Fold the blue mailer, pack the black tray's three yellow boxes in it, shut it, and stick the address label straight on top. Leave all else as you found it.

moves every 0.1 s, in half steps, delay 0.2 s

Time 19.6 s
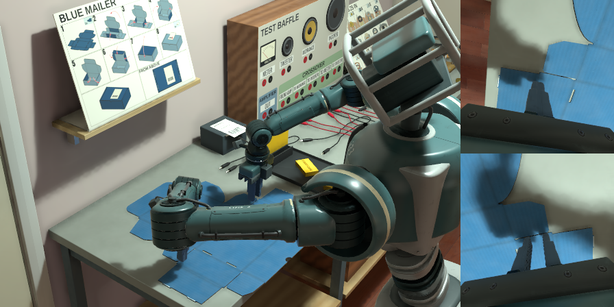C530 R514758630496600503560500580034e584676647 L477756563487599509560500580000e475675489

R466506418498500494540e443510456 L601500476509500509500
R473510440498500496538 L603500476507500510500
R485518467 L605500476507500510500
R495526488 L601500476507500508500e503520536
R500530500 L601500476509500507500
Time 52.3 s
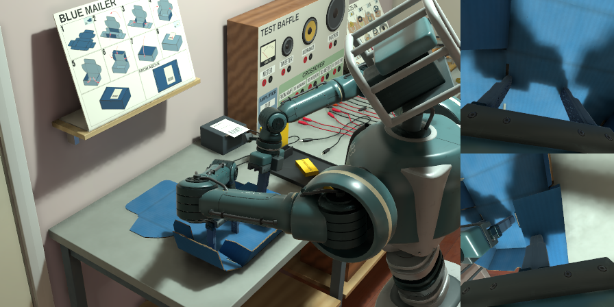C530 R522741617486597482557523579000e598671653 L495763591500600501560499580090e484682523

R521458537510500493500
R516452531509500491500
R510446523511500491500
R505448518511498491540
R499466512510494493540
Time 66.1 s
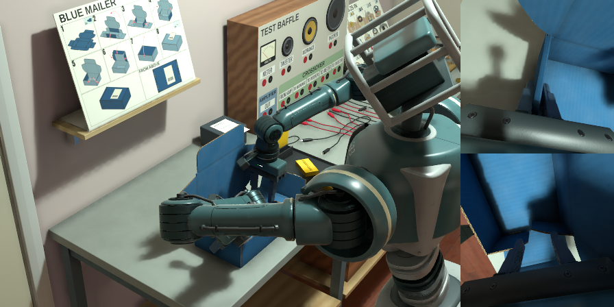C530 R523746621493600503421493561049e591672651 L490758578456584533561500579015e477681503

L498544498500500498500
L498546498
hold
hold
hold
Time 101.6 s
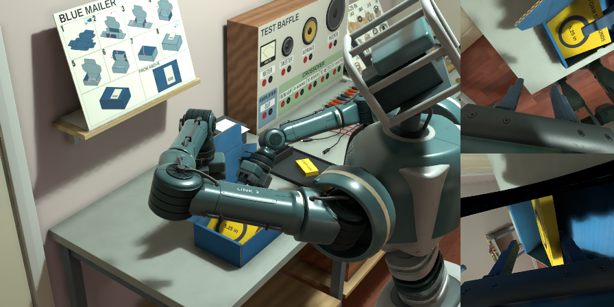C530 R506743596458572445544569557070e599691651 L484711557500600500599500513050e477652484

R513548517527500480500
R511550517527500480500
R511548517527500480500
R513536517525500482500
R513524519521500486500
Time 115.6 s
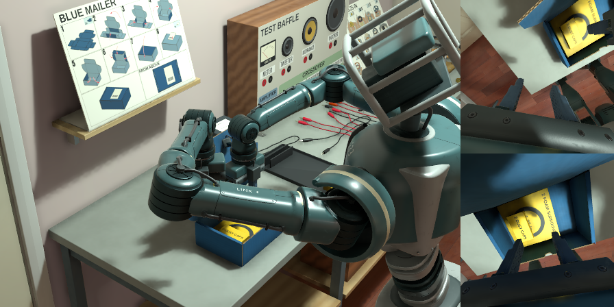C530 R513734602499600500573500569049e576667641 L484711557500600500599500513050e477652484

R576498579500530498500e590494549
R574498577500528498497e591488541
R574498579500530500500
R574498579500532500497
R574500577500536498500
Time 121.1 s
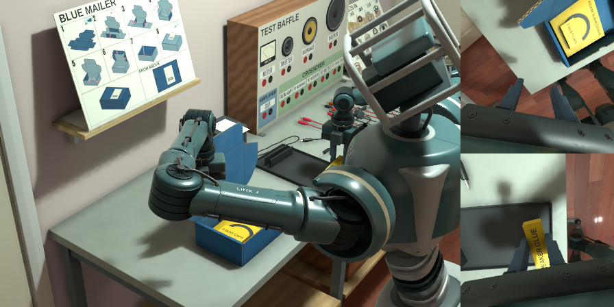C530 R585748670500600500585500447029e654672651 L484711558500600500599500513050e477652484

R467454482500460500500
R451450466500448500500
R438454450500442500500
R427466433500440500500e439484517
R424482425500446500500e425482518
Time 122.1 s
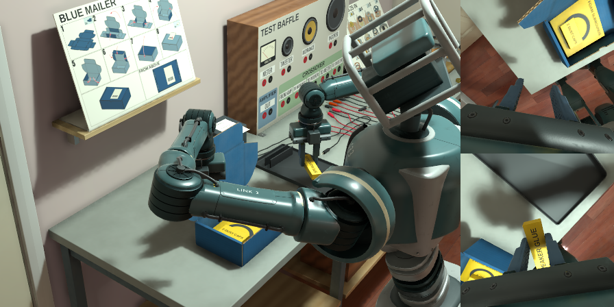C530 R554734643500600500596500529029e626667657 L484711558500600500599500513050e477652484

R420498424500452502500e401490487
R416502426500460502500
R415506430500466500500
R411510432498470500500
R409512435498472502500
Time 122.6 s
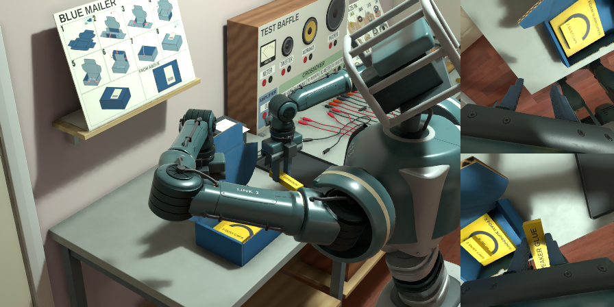C530 R529735621501600500575499566029e598666653 L484711557500600500599500513050e477652484

R411520436500474502500e406514451
R419534442500474502500e414520448
R443556456500482502500e434530455
R466576472e464540471
R485572487
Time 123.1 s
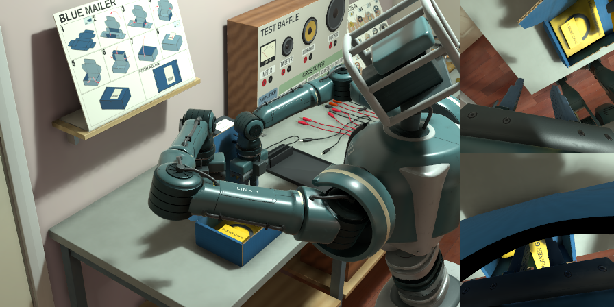C530 R511742608500600500561500579029e575671641 L484711557500600500599500513050e477652484

R494560494
R498542498
R500532500
R500516500
hold
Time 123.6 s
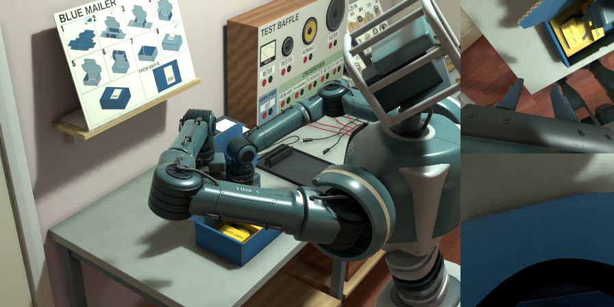C530 R508756606500600500561500579029e572679638 L484711558500600500599500513050e477652484

hold
R500502500502500500514
hold
hold
hold
hold
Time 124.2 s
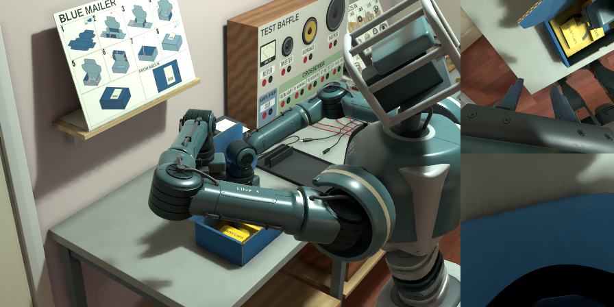C530 R508757606500600500561500580029e572679638 L484711557500600500599500513050e477652484

hold
R500496502
R500482502
R500464500
R500434500
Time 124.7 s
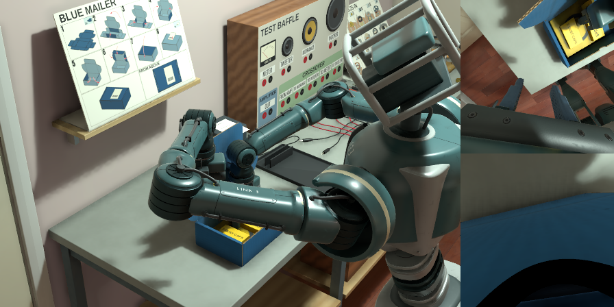C530 R508756606500600500561500579043e572679638 L484711558500600500599500513050e477652484

R504410504500500500507e511450513
R515400513498492500500e524442520 Le500502500
R532410524498482500500e536446527
R549424540500466498500
R564434553500454498500 L500498502
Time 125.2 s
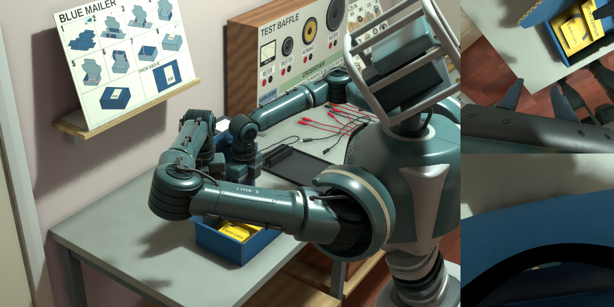C530 R512735608500600500556500583050e577667642 L484711557500600500599500513050e477652484

R573444561498450498500 L497498508500504500500
R575446561498450500500 L493496517500512500500
R575448563500448500500 L486494531498522500500
R571446563500448500500e586480526 L477490544498530498500
R551448560498444498500e565478515 L470488560500540498500
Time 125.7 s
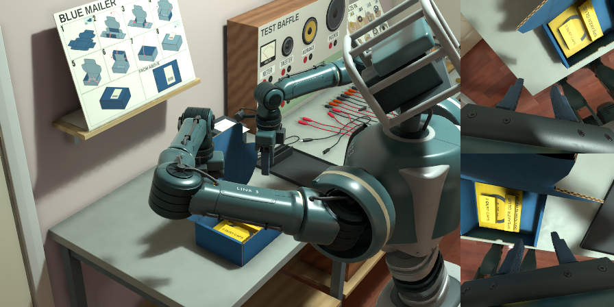C530 R532718625499600500511500599050e599661653 L482710562500600500600500502050e477652487

R520452555498440498500 L467486571500548498500
R473462544498436498500 L469486569500546498500
R436472533498436498500 L474488554500536500500
R422478524498440498500 L481492538500526500500
R429484517500452500500 L488494523500516500500
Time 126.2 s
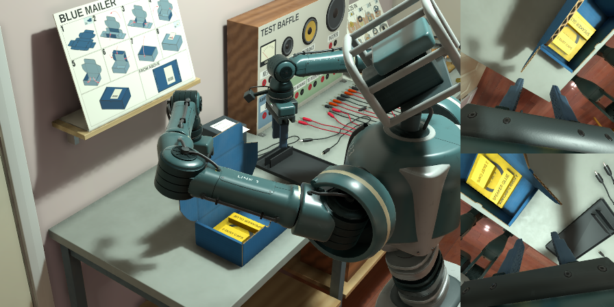C530 R529708637501600499458502591050e603658654 L474706578501600499594498467050e478653503

R449490512500466502500 L495498512500508500500
R468494506500480502500
R486496503500490500500 L500500500
hold
hold
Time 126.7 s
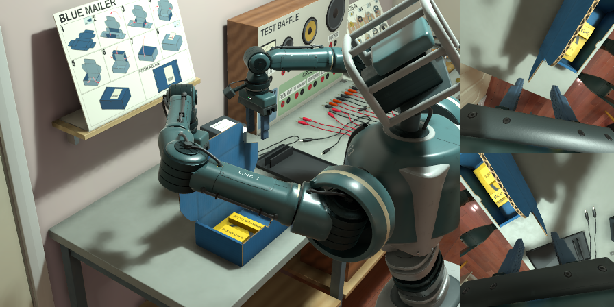C530 R519706639502600499439502579050e592657650 L473706580501600499592498461050e479653507

hold
R500516504 L500516500
R500532506e504508504 L498532500e498508500
R500548506 L498548500e496516502
R502552502 L500552502e496522500
R502550500 L502550500e496522500
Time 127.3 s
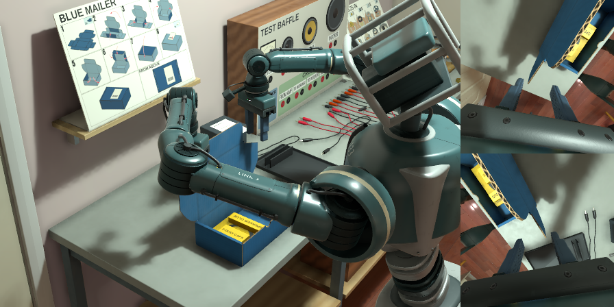C530 R519711640502600499439502579050e593659650 L473711580501600499592498462050e479654507

R500540500500500500460 L500538500502500500460
R500522502500500500460 L500520500502500500460
R500508500500500500460 L502508500500500500460
R500500500500500502463 L502500500500500500465
hold
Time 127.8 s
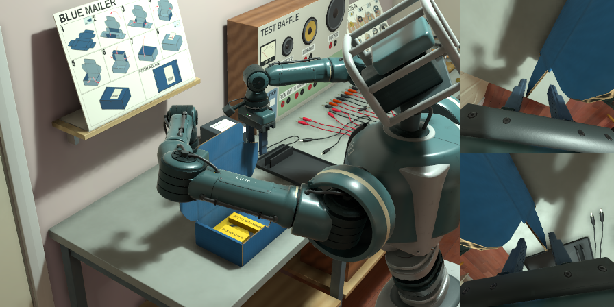C530 R520720640502600499439502579028e593663651 L473720580501600499592498462026e478658507

R500500500500500500500
hold
hold
R502500502
hold
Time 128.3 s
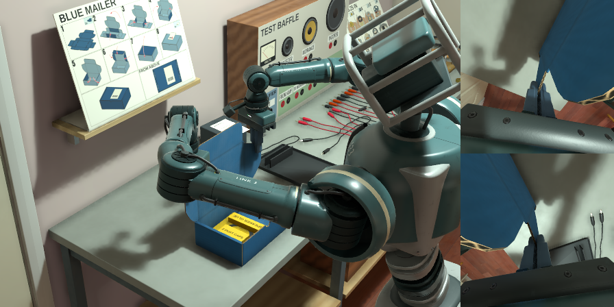C530 R519719640501600499439501579002e593663651 L473719580502600500592498461002e478658507

L498500498498498500500
R502500498500506500500 L500500498498492500500
R504500496500514500500 L504500498498484502500
R505500492500528500500 L510500497500472502500
R507500485500540500500 L516500497498462502500
R509500481502550500500 L520500497498450502500
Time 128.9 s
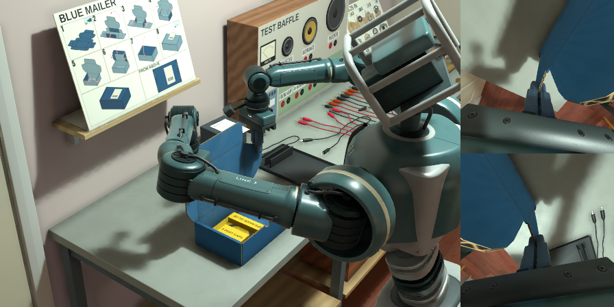C530 R520719639501600499450501587002e594663651 L475719580502600500597498475002e478658506

R508500477502556498500 L524500498500444502500e502488498
R506500475502560498500e500492498 L526500500500440502500e502488502
R506500473500560498500e498490498 L526500504498440502500e504488506
R504500474500560498500 L525500506500440502500e505488510
R500500472502562498500 L525500508500438502500
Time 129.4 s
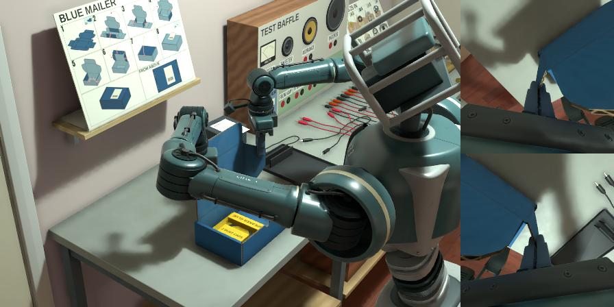C530 R522719634500600500493500600002e595662651 L480719580501600500598499520002e478656506

R496502474502560498500 L523502510500440502500
R494502476500560498500 L521502512500440502500
R492502477500560498500 L521502514500440502500
R492502479502558500500 L519502515500442504500
R499506480504546504500e496492498 L519506511505456508500e504488506
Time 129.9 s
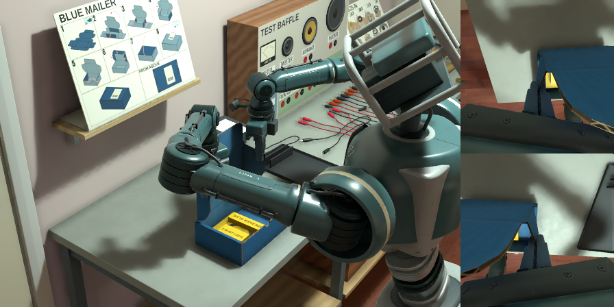C530 R521719627499600500546500589002e592661650 L486719582501600500574499568002e480654509

R505510484507532512500e508490503 L516510505511470513500e504482498
R513516487513516519500 L518514499516484521500e501482486
R517520491518506525500 L518520493520494529500
R520524495520502527500 L517524491522500530500
R520528495522500526500 L515526491522500532500
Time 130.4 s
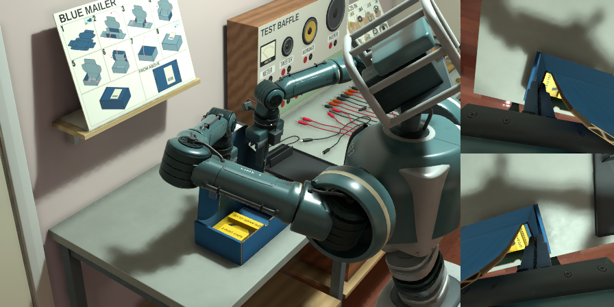C530 R522722623485598511566502575002e596659652 L491722583487599511555498583002e480651507

R520530495522500526500 L514528493522500532500
R518532497522502526500 L514530493522498530500
R516532497520502527500 L512530495522498530500
R514534499520502527500 L510530495522500530500e504516528
R512536499520502527500 L508532497522500530500
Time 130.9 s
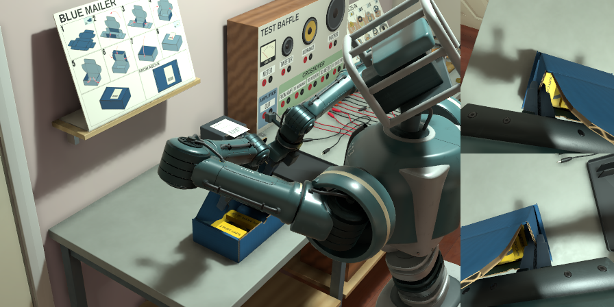C530 R526728621460586531565503576002e601663654 L496729581461587530556497583002e480651507

R510534501520502527500 L508530499522498528500
R508528501516502521500 L506526500520498523500
R504520502509502511500 L504516502513500515500
R502510502502502504500e496506498 L500508500507500508500
Re498494500
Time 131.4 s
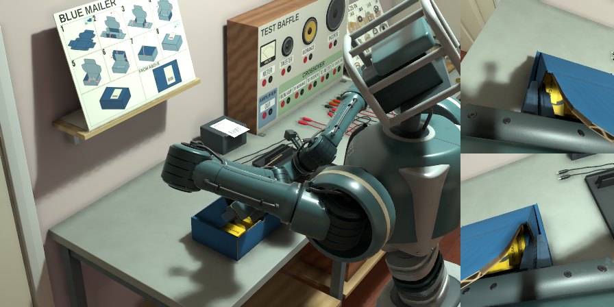C530 R528735620442569544564505577002e601672654 L498736580443570543557495582002e480659515

hold
R500502500498500498500
hold
hold
R500502500498502498516
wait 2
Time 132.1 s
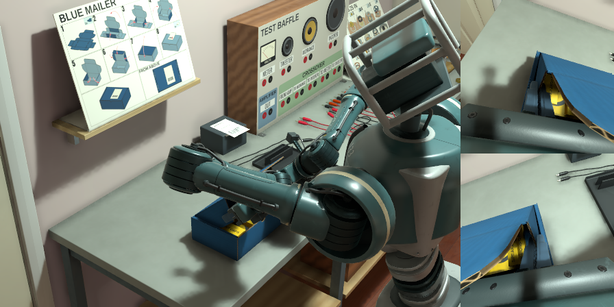C530 R529736620442569544564505576003e600672654 L498736580443570543557495582002e480659515

R500500500
R502498500
R510488493
R519476489
R533464487
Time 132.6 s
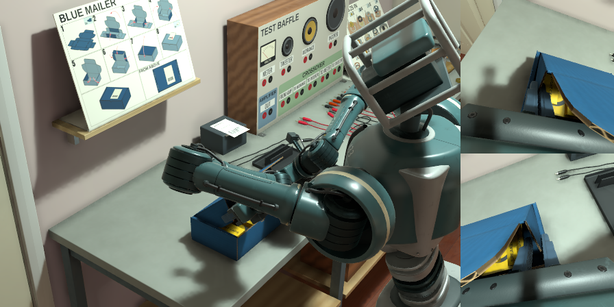C530 R529735620443570544565505576018e600672654 L497736580443570543557495582002e480659515

R546462499
R557470532e584480518
R555482566500498498540e624480517
R543482565501488490540e623470509
R531472544502478480540
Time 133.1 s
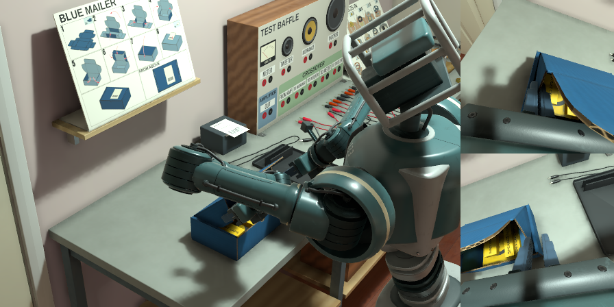C530 R541727624443570543564505576019e617667657 L497736580443570544557495582002e480659515

R516456521506464467532 L500500500
R505446510507454459500
R498440504509448455500
R496440498509446453500
R489444493508446451500
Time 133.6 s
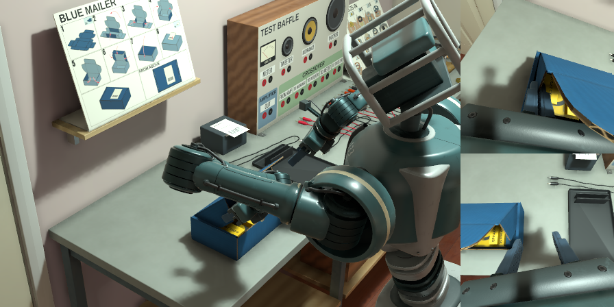C530 R545716631453583531535486592060e632656655 L498736580443570543557495582002e480659515

R483450489507446453500
R468456480505442462500
R454460471502436468500e429458483
R443468462500434470500
R439474458500436472500
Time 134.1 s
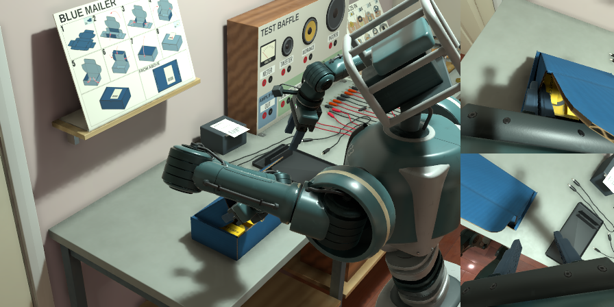C530 R537702627476596516472478594060e619643652 L498736580443570543557495582002e481659515

R441482456500440474500
R447488456500446478500
R442496444499460486500e415490464
R433502431497474490500e408492455
R430508417497480492500e406496447
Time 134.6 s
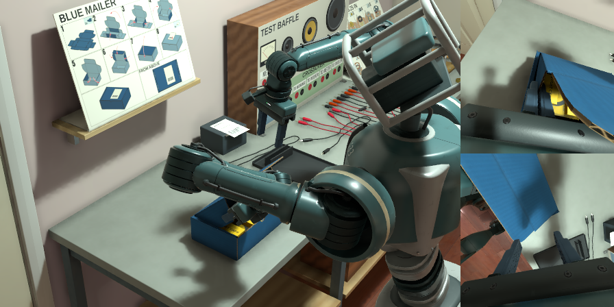C530 R522699614490599507431488571060e596639645 L498736581443570543557495582002e481659515

R433514415498482494500
R440524422498484496500
R451530437498488496500 L500500500502500500516
R469536462
R485536483500498500500 L502498500
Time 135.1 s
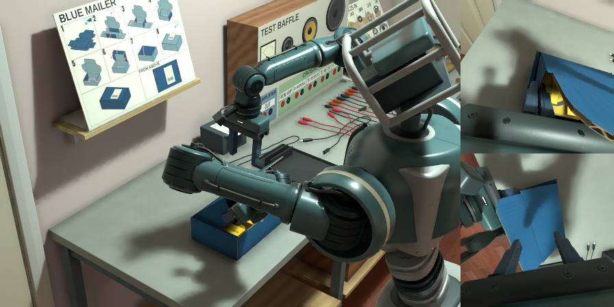C530 R507703596495600504421493561060e574642632 L497736580443570544557495582006e480659515

R496524496 L508490493
L517480487
L524470478e504478498
L526468476502504498500e501476488
L519480481510514493500e491488459
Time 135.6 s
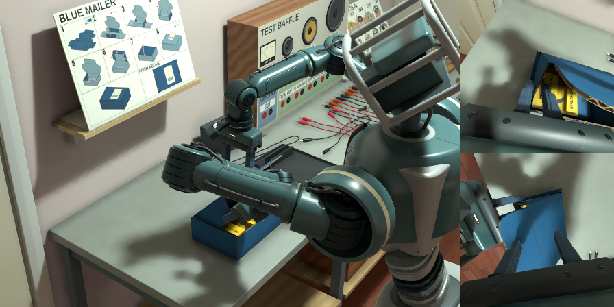C530 R505708594495600504421493561060e571644631 L501731577443569544557494582018e481657514

L505498490517524489500e481504427
L497512492525534484500e473530386
L496518494529542482500e477556351
L497520490533546482500e493582326
Re500500500 L495518488535546481500e515586324
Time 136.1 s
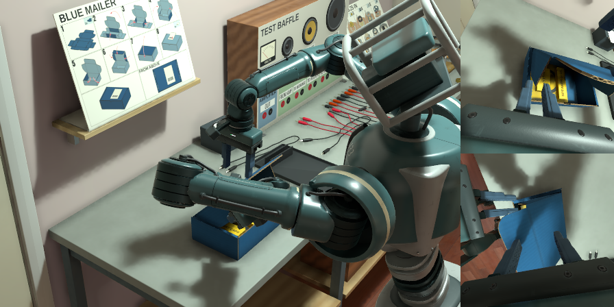C530 R505708594495600504421493561060e571644631 L503732575463565566573475564018e476661492

L493516488533546482500e531566353
L493516488531546482500
L497512488527538484500
L499512488523532486500
L499508492515522491500
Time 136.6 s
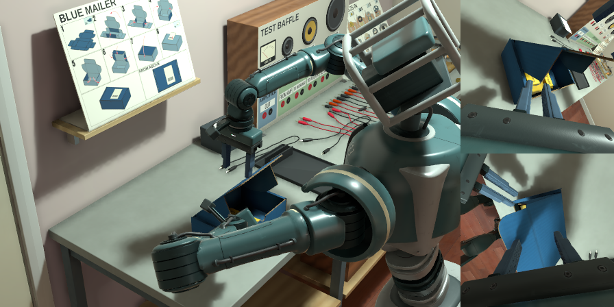C530 R505708594495600504421493561060e571644631 L501736572503546589584451523018e482678458

L500506494510514493500
L500500498
hold
hold
hold
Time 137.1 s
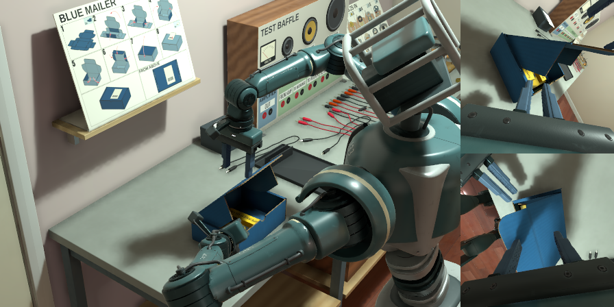C530 R505708594495600504421493561060e571644631 L501737570515538591583445509018e486685453

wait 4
L505504514500500500482
L506508526
R500502500 L509514535
L507518538
L509522533
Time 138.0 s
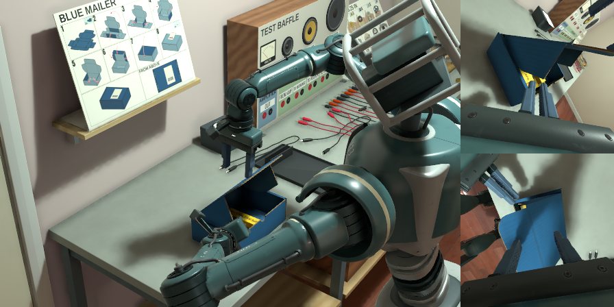C530 R505708594495600504421493561060e571644631 L502738574516538591583445509000e484687457

L504524522
L503526510
L500522504
L500514500
hold
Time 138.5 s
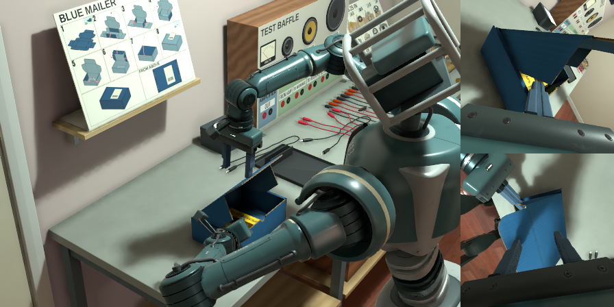C530 R505708594495600504421493561059e571644631 L503743580515538591583445509000e483693462

L500512500
hold
R500502500
R508510495
R515522489500498500500
R519532487e502504504
R521538486e502506504
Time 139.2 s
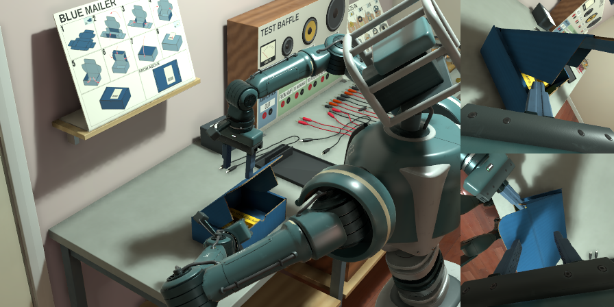C530 R507710592494600504420493560060e571645632 L503744580515538591583446508000e483693462

R519544489e500510504
R513548491 L500512500498498498500
R508550497
R502548500
R496546504
